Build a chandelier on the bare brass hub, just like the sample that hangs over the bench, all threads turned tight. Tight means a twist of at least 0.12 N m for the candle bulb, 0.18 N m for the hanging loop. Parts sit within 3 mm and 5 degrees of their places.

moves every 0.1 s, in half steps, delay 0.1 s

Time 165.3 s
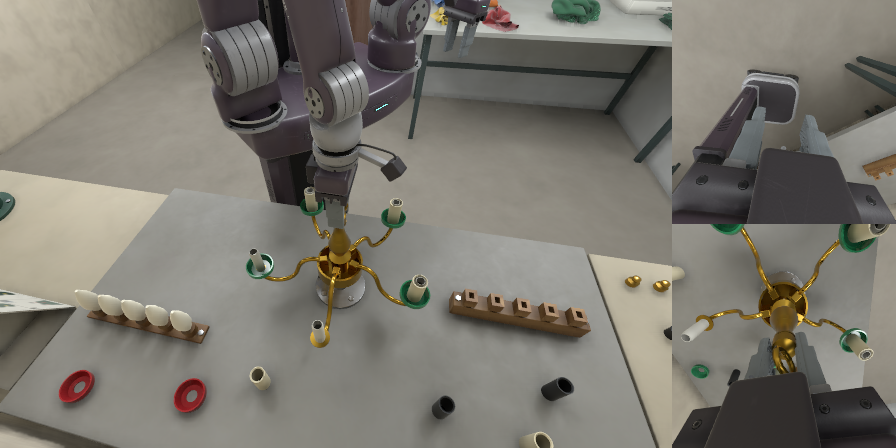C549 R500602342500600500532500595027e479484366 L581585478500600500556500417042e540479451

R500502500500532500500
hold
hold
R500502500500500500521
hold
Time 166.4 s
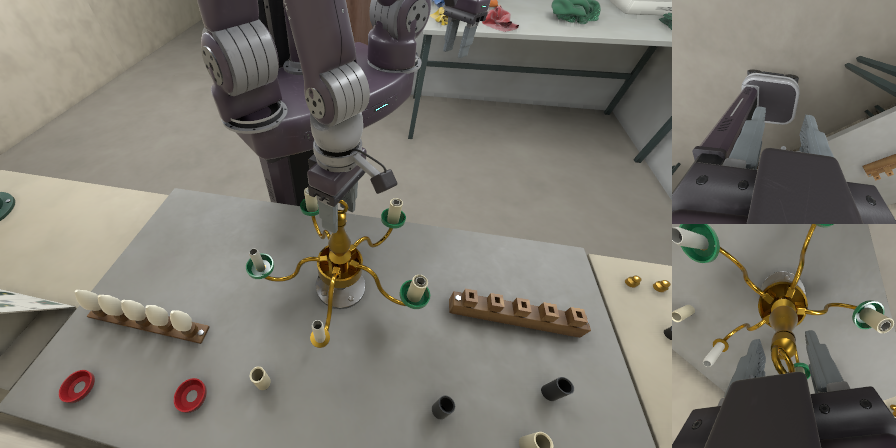C549 R500602342500600500556500583048e479484366 L581585478500600500556500417042e540479451

R498502500500402500500
R498502500500390500500
R498502500502388498500
R500502500502388498500
R500502500502388500500
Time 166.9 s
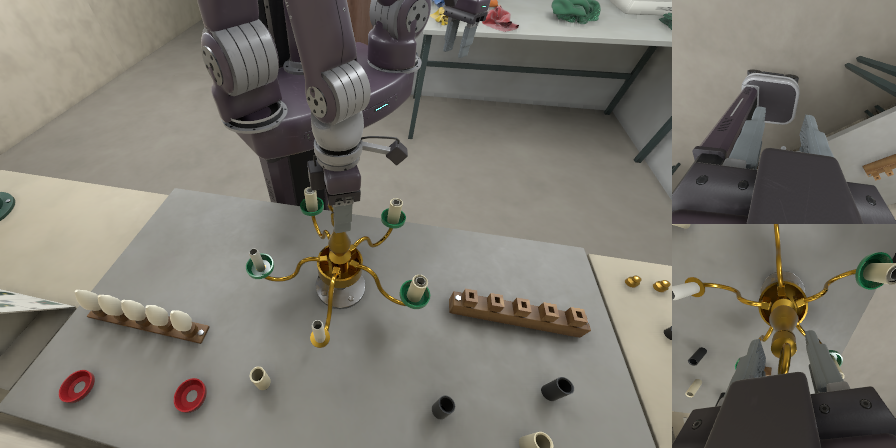C549 R500602342500600500471500596048e479484366 L581585478500600500556500417042e540479451

R500502500500388500500
R498504500500388500500
R498504500502388500500
R498502500502388500500
R500502498502388500500
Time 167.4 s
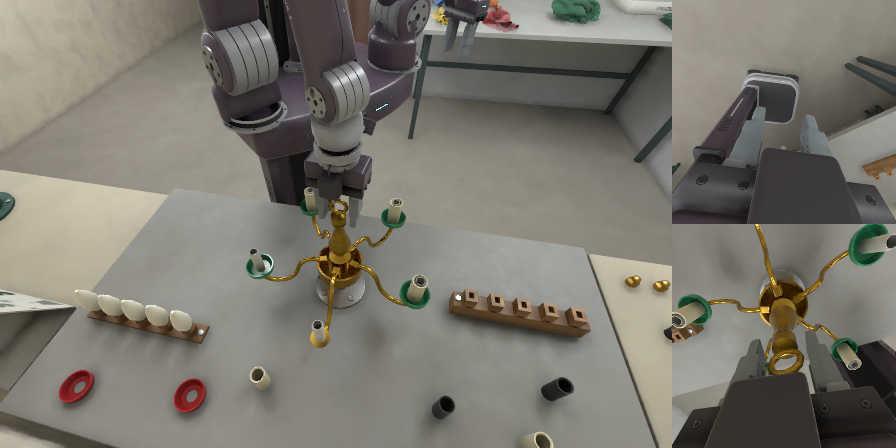C549 R500602343500600500403500526048e479484366 L581585478500600500556500417042e540479451

R500502498500388500500
R500502500500388498500
R498502500502388498500
R498502500502388500500
R498502500500388500500
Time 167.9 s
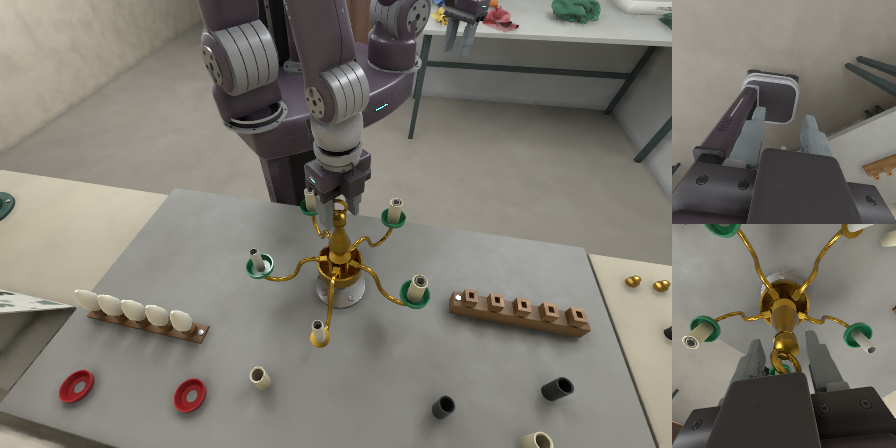C549 R500602342501600500420500440048e479484366 L581585478500600500556500417042e540479451

R500502500500388500500
R500502500500390500500
R500502498500406500500
R498502498500426500500
R498502500500456500500
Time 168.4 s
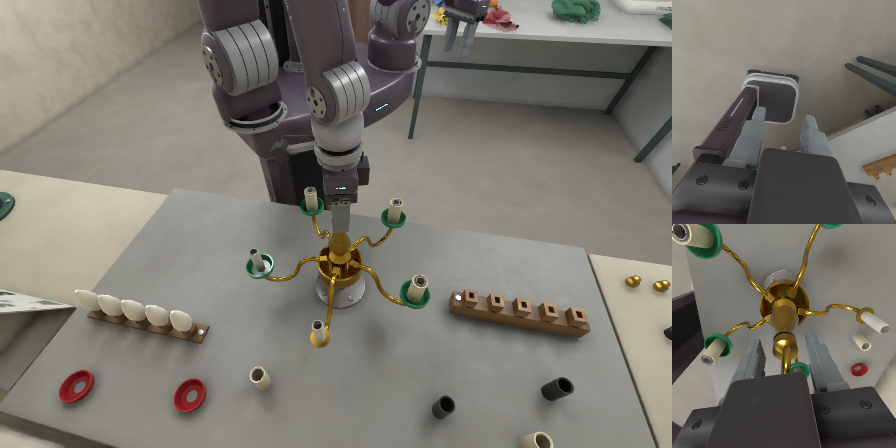C549 R500602342500600500514500401048e479484366 L581585478500600500556500417042e540479451

R498502500500482500474
hold
hold
hold
R500504500500502500500
R500504500500520500493
